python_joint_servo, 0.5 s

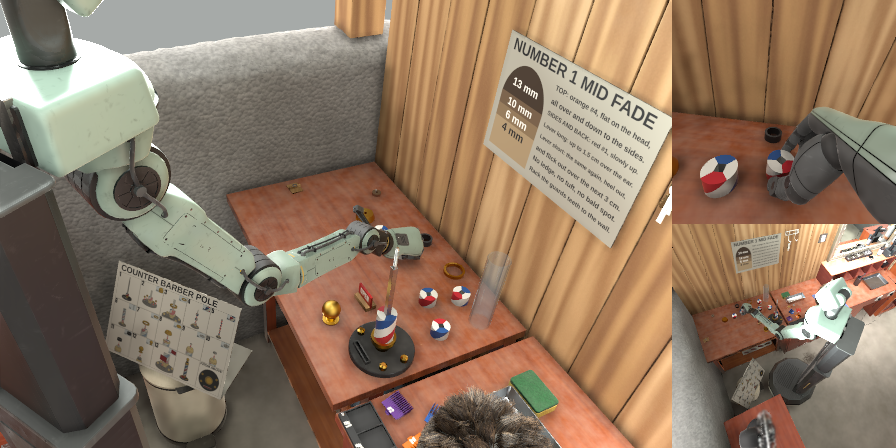R joints 16 26 56 -12 -28 50, 799 -186 785, 47 18 -86, 62 -76 18, 25, tips 20 25 149, 20 86 150, 8 52 87, -13 49 77. Torso joints 673. Base. Camera -323 -575 1836, 68 37 -64, 51 -86 5
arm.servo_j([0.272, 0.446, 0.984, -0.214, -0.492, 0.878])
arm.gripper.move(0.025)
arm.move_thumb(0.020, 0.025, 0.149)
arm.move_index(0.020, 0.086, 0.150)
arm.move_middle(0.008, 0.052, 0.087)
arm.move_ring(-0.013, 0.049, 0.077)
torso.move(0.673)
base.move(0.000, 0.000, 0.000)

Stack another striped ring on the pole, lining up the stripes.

arm.servo_j([0.272, 0.437, 1.036, -0.200, -0.532, 0.862])
arm.gripper.move(0.010)
arm.move_thumb(0.020, 0.035, 0.147)
arm.move_index(0.021, 0.075, 0.148)
arm.move_middle(0.008, 0.052, 0.079)
arm.move_ring(-0.013, 0.050, 0.071)
